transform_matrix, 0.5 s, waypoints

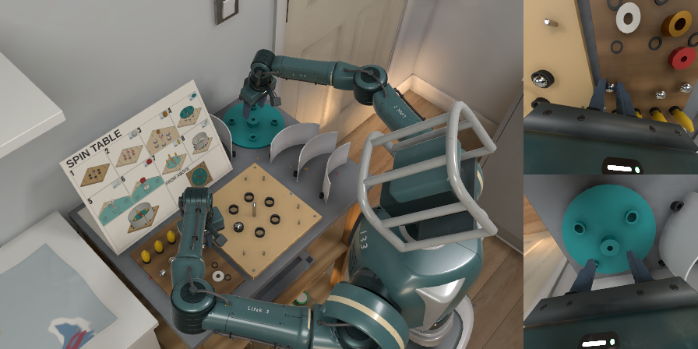R 648 -337 77, 17 -3 -98, 17 99 0, 56. L 510 114 26, 0 0 -100, 50 86 0, 19. Base. Camera 12 646 1282, 31 -52 -80, -84 -54 2
right matrix: -0.970 0.172 0.171 0.648 0.169 0.985 -0.029 -0.337 -0.173 0.000 -0.985 0.077; gripper: 0.056
left matrix: -0.864 0.504 -0.004 0.510 0.504 0.864 0.000 0.114 0.003 -0.002 -1.000 0.026; gripper: 0.019
base: 0.000 0.000 0.000

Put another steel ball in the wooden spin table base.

right matrix: -0.970 0.172 0.170 0.647 0.169 0.985 -0.029 -0.336 -0.173 0.000 -0.985 0.077
left matrix: -0.867 0.498 0.001 0.510 0.498 0.867 0.008 0.104 0.003 0.007 -1.000 0.045; gripper: 0.000
